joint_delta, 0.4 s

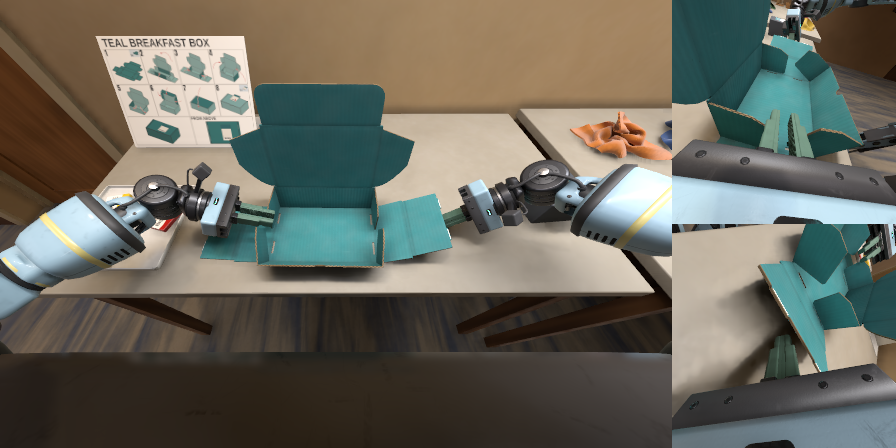R joints 102 61 -92 90 -45 57 -157, 510 -244 35, -2 77 -63, 30 61 73, 0. L joints 76 54 -60 96 -46 53 -80, 501 153 73, 1 -94 -34, -100 -2 2, 13. Torso joints 370. Base. Head 0 55. Camera 199 0 481, 57 0 -82, 0 -100 0

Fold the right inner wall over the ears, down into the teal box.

R535496498542461491567501
